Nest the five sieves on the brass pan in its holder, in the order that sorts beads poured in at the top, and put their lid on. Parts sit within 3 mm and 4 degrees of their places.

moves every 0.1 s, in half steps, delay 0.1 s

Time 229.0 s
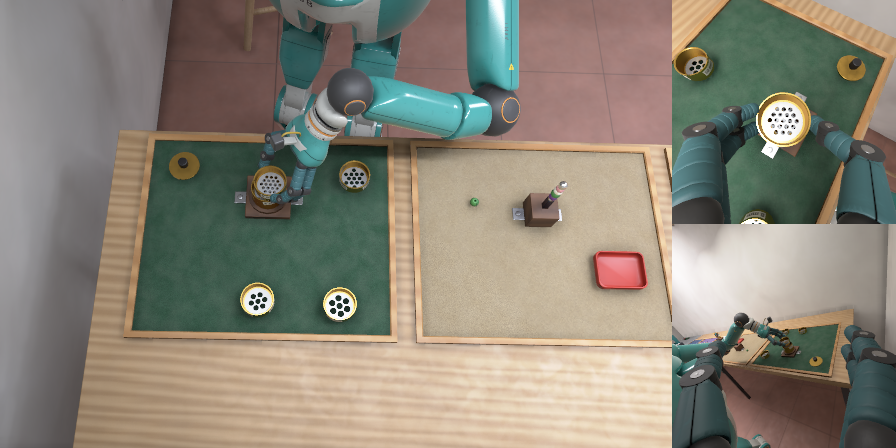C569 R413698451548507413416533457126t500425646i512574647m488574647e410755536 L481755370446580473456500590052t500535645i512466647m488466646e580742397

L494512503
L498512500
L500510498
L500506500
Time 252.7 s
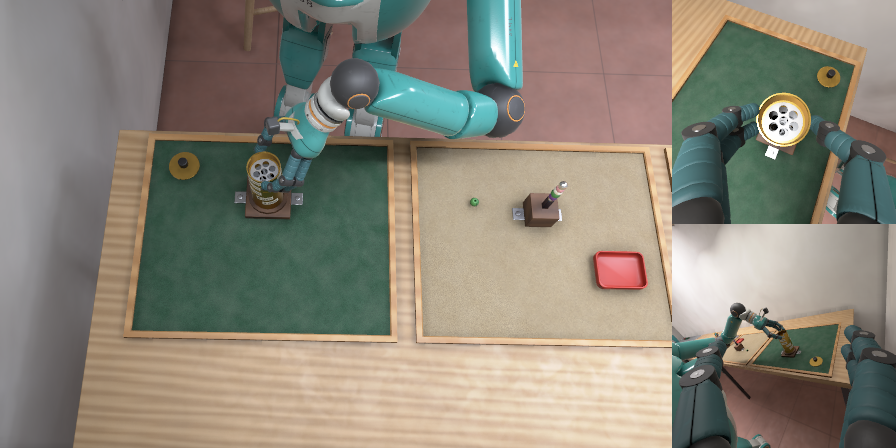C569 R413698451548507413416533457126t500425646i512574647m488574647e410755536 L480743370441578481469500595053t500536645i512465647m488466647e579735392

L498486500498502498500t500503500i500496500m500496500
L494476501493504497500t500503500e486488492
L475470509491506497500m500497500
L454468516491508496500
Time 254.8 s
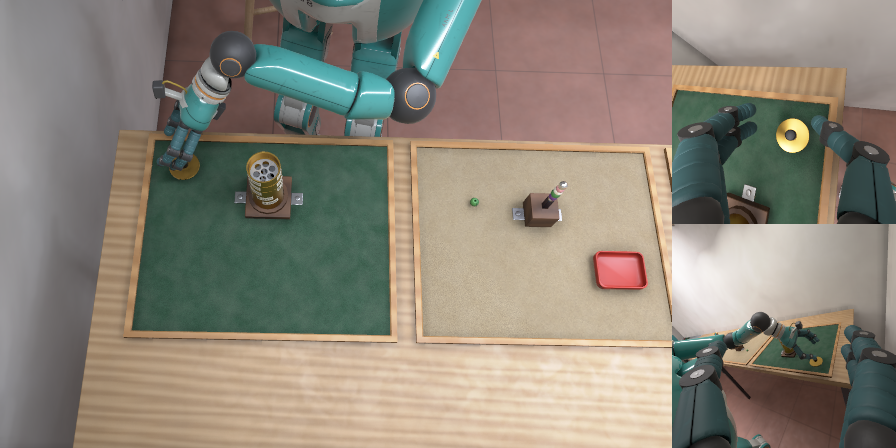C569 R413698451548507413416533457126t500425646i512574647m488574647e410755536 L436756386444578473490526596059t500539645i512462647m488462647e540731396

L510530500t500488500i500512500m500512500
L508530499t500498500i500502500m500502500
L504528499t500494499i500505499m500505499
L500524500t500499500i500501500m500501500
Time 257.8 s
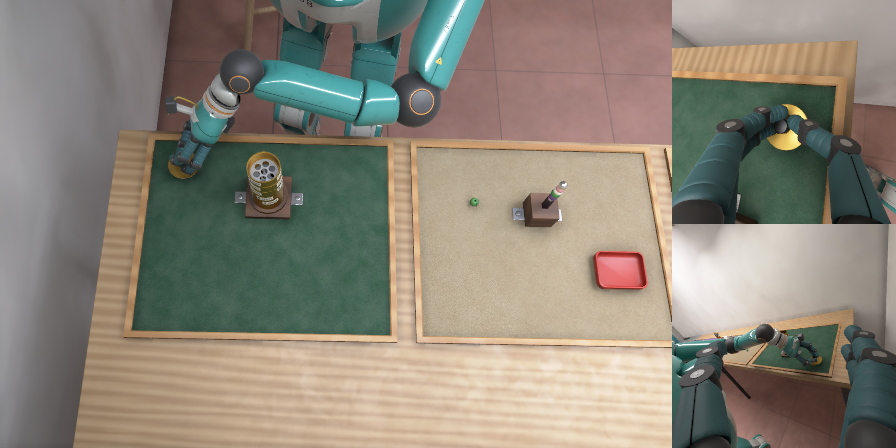C569 R413698451548507413416533457126t500425646i512574647m488574647e410755536 L438766386445579473490526596005t500512645i512496645m488484647e543736398

L509422494
L517410493e500460480
L530408486e512462477
L543418478e524464475
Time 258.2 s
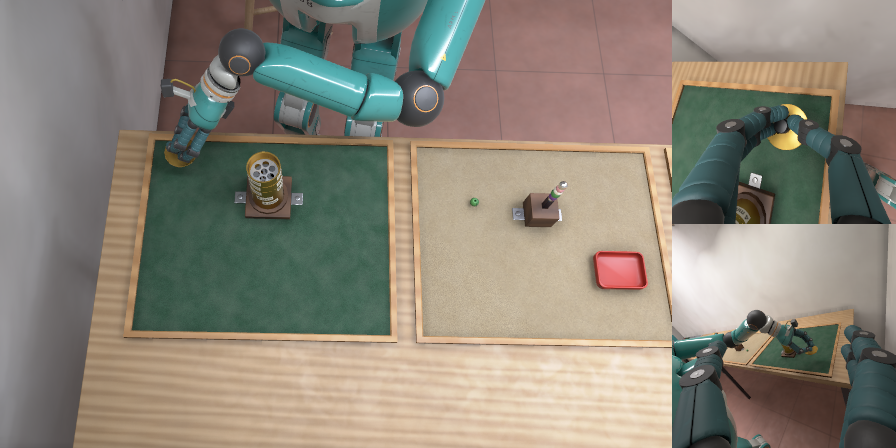C569 R413698451548507413416533457126t500425646i512574647m488574647e410755536 L440750385445579473490526596005t500512645i512497645m488484647e543729394

L557432469e542472476
L569448463
L571466463
L563480466
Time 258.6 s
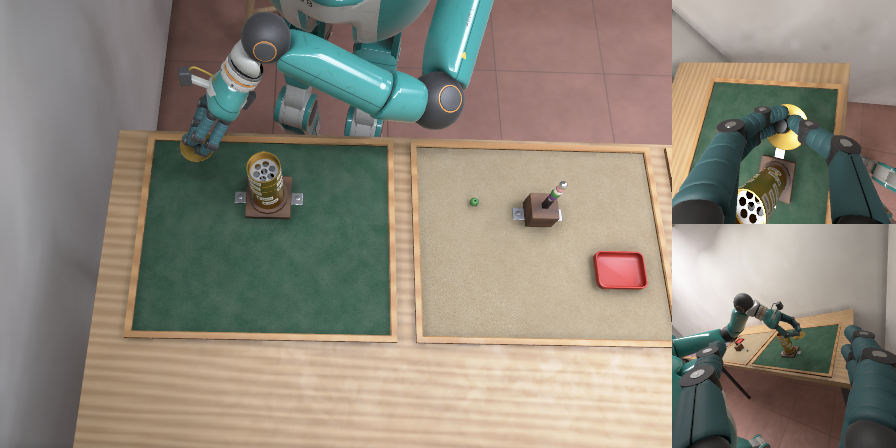C569 R413698451548507413416533457126t500425646i512574647m488574647e410755536 L452735379444579473490527596005t500512645i512497645m488484647e552722389

L548488475
L534496484
L517500491
hold
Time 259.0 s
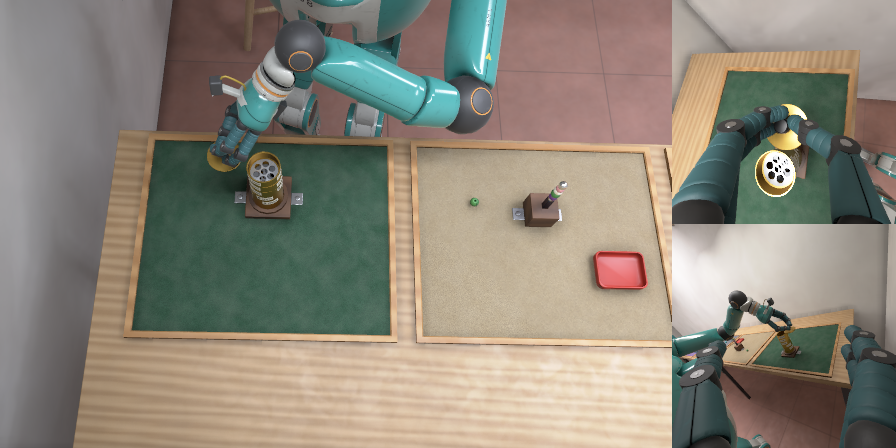C569 R413698451548507413416533457126t500425646i512574647m488574647e410755536 L463732373445579473490526596005t500512645i512497645m488484647e562721387

hold
L522500498496500499500
L546502496491500496500i500501500m500509497e536508500
L558504494
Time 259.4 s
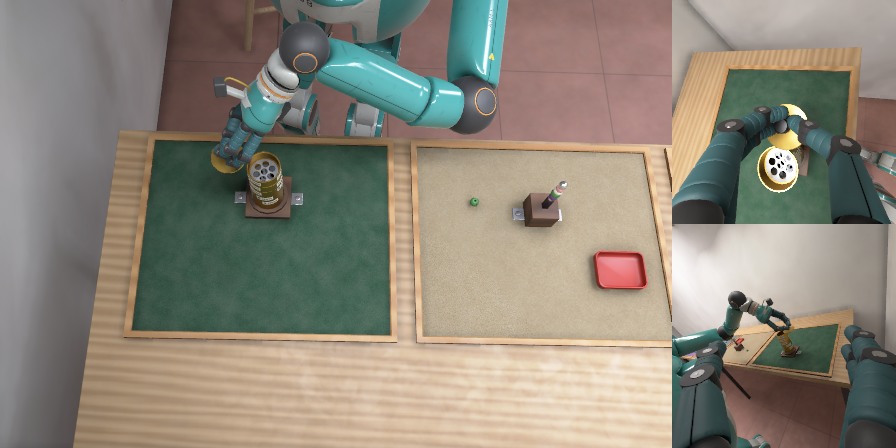C569 R412698451548507413416533457126t500425646i512574647m488574647e410755536 L465732372445579472490528596005t500512645i512497645m488484647e564721387

L554506492
L541506493
L526508495
L514510498
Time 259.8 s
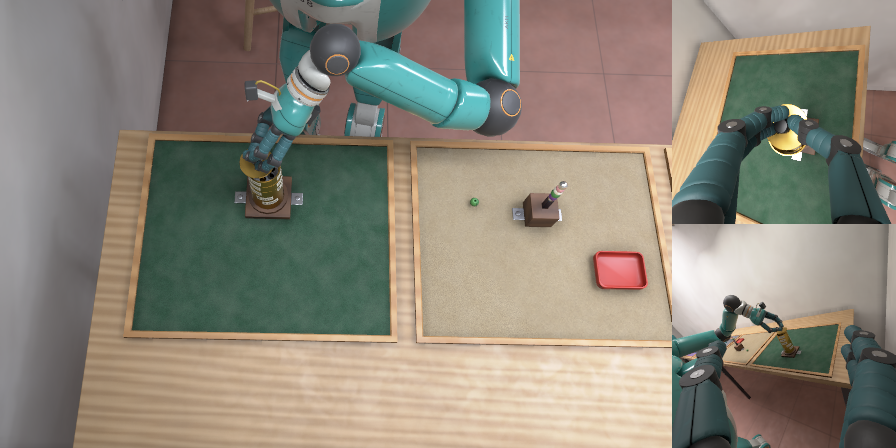C569 R413698451548507413416533457126t500425646i512574647m488574647e410755536 L476733371446578470491530595004t500512645i512497645m488484647e574724387

L506512499
L500512500
L500510500
L500508500
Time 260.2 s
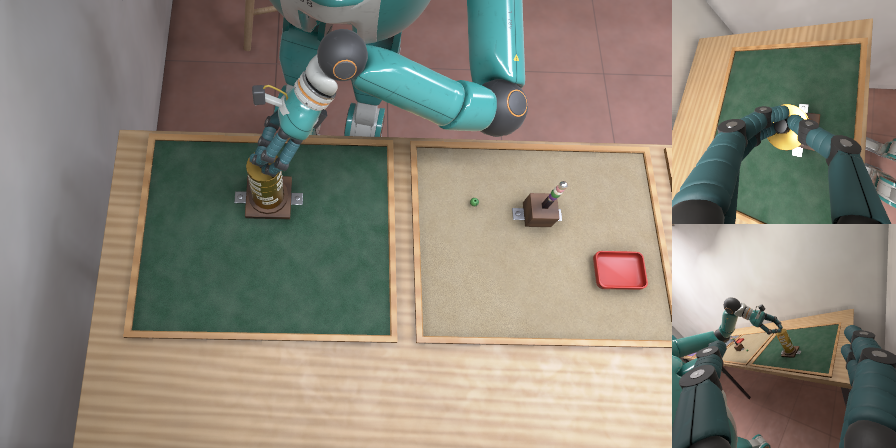C569 R413698451548507413416533457126t500425646i512574647m488574647e410755536 L478736370446579470491530595004t500512645i512498645m488484647e576725388

hold
hold
Lt500496499m500507497
L500498500t500499500m500502499
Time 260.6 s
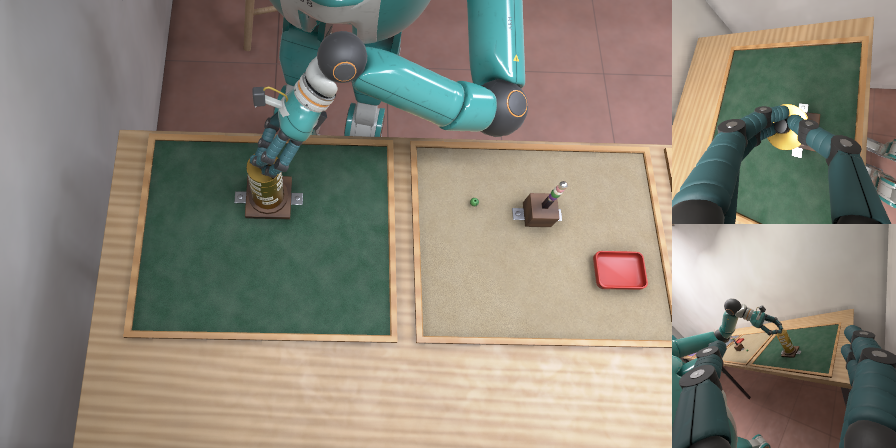C569 R413698451548507413416533457126t500425646i512574647m488574647e410755536 L478737370446579470491530595004t500512645i512498645m488484647e576725388

Lt500501500i500499500m500499500
L500496500t500502499i500497500m500497500
L500490500t500503499i500496500m500496500
L502482500t500504500i500495500m500496500
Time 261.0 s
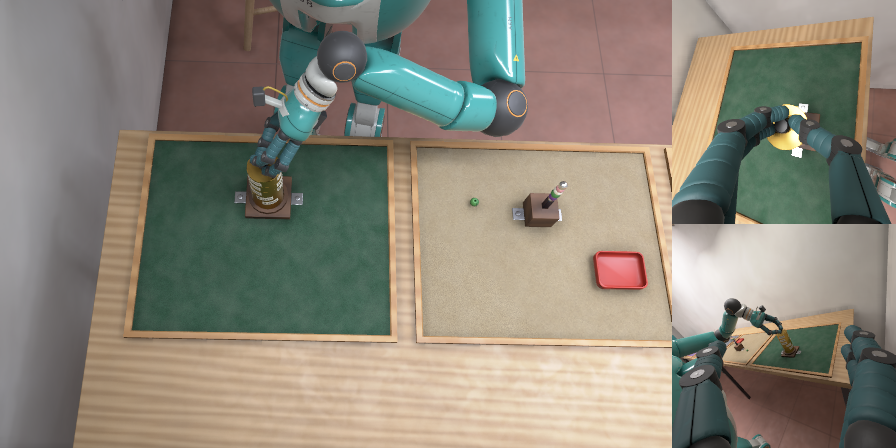C569 R413698451548507413416533457126t500425646i512574647m488574647e410755536 L478736370446579470491530595007t500514645i512497645m488483647e576725388

L504470501t500512501i500481502m500489500
L509456506t500519501i500477502m500482500
L523446514t500518501i500476502e505476493
L534444520t500512500i500483501m500491500
